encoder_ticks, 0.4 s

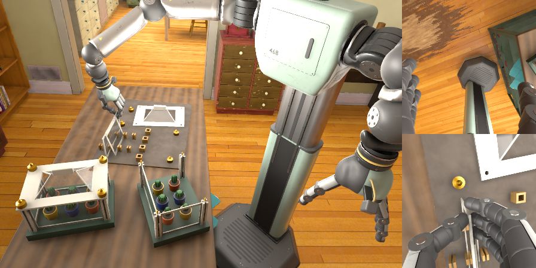R joints 89 53 -131 56 -69 24 -40, 462 -576 114, -25 2 -97, -67 71 19, 0, tips 0 -9 144, 23 3 144, 0 8 146, -23 7 147. L joints 145 60 -140 116 -80 22 -110, 448 382 378, -1 0 -100, 40 -92 0, 126, tips 0 76 145, 23 -74 147, 0 -74 147, -23 -74 147. Torso joints 924. Base. Camera 931 440 847, -56 -56 -61, -74 67 6
3062,2656,561,2685,1264,2323,1588,0,0,-9,144,23,3,144,0,8,146,-23,7,147,3694,2735,454,3366,1138,2294,795,126,0,76,145,23,-74,147,0,-74,147,-23,-74,147,924,0,0,2048

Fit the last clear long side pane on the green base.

3066,2675,559,2696,1265,2315,1581,0,0,0,140,23,3,144,0,2,144,-23,1,144,3694,2735,455,3367,1138,2294,795,126,0,76,145,23,-74,147,0,-74,147,-23,-74,147,924,0,0,2048
